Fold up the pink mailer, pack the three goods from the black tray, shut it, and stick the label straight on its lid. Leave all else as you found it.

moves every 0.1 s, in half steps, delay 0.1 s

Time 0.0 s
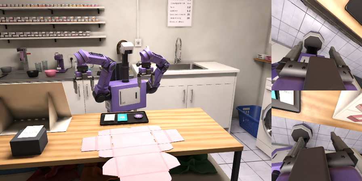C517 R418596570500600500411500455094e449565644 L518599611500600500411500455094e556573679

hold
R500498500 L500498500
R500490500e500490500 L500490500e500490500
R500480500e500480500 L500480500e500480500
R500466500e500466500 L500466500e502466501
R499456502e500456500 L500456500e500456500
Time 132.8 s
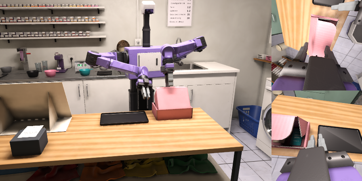C517 R515605558511562422409476468014e429547600 L551587562504594466491535593058e614529633

R514514411543440538500e516492493
R514512411539436532500
R514514411539436529500
R517514410539432525500
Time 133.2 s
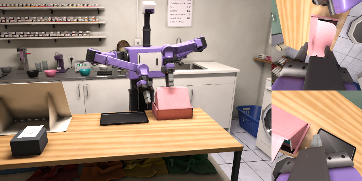C517 R517608544516582445432469434000e431544600 L551587561503594466490534593058e614529633

R524518414538428522500e579528462
R550522429538424515500e604544458
R576532447536422509500e637556458
R608540477535426504500e664560467
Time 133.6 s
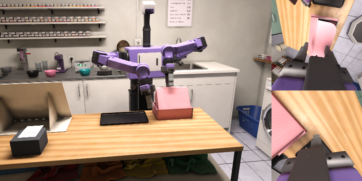C517 R521611530521594472467480408000e443547594 L551587561504594466491534593058e614529633

R632548507530436501500e676558483
R627546536522452499500e643550499 L501512503500500500497
R591534554513470498500e571526504 L500530507503500499500
R548518553 L499550511504500500494
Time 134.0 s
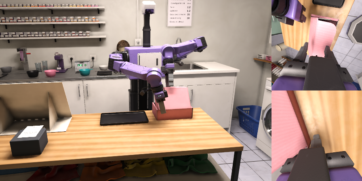C517 R540618528525597499504498400000e470557590 L551587561503594466490534593058e614529633

R515508534 L497562510
L497562505500500500494
R501502503 L500560500497500501500
L503554495492500498493e506524494
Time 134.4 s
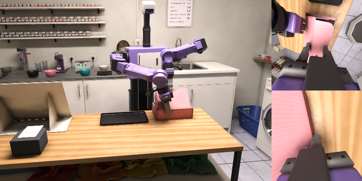C517 R546620535526597502510500400000e472558591 L551596563503595468490533594047e614532632

L502542492485500498500
L502532492483500497500
L502522497485500498500
L502518501487500499500
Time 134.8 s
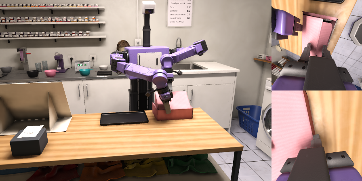C517 R546620535526597502510500400000e471557591 L551603563504592462491538592040e615535631

L501516503488500500500
L500520504487500499497
L500522507485500498500
L499526509485500498500
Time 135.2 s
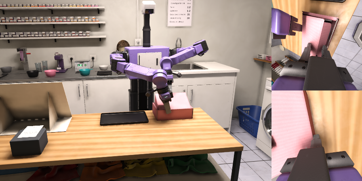C517 R546620535526597502510500400000e471557591 L551605563504589456491545589038e616535632

L499524509485500498500
L500520507489500499500
hold
hold
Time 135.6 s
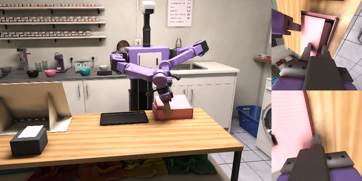C517 R546620535526597502510500400000e471558591 L551609565505585448491552585038e617535632

hold
hold
L500502500500500500527
hold
hold
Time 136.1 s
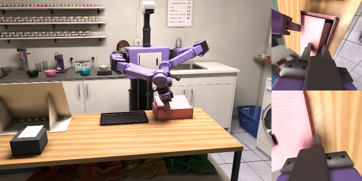C517 R546620535526597502510500400000e472558591 L551610565506585447491553584050e617535632

hold
L499502511506500501500
L495510529518500501500e503506499
L494516538530500503500
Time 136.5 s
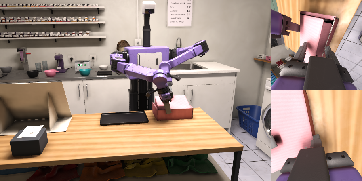C517 R546620535526597503510500401000e472558591 L550610566505585448491552585065e617535632

L495520534540500502500
L496522523544500504500
L497524514544500504500
L497524510539500504500
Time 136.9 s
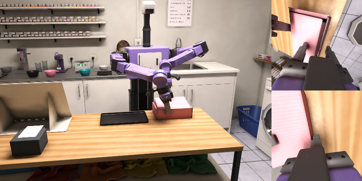C517 R546620535526597503510500400000e472558591 L550613571504594467490533594065e616537631

L499522506533500503500
L500518504524500502500
L499514502
L499510502
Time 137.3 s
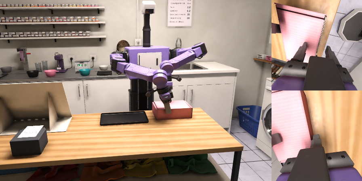C517 R546620535526597503510500400000e472558591 L550616572502599484490516598066e614539629

hold
hold
R501454487 L506464501502500501474e509490508
R497410477 L519426504e520472518
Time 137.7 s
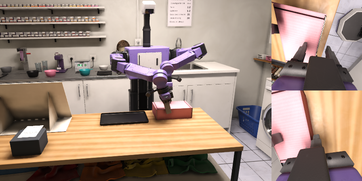C517 R546620535526597503510500400000e472558591 L550616572502599485490515598065e613540629

R470380483 L543398509e540456535
R434386503 L567398515e553454544
R394412520 L583404520e562460552
R366434529 L587408517e562466556
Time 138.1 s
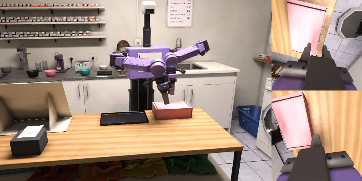C517 R541602533526597502510500400000e469551591 L557602574501599486490514598040e618535633

R352450533 L589410518e560470560
R356458535 L587416517e552474558
R396470528 L564438513
R444484517 L536468509
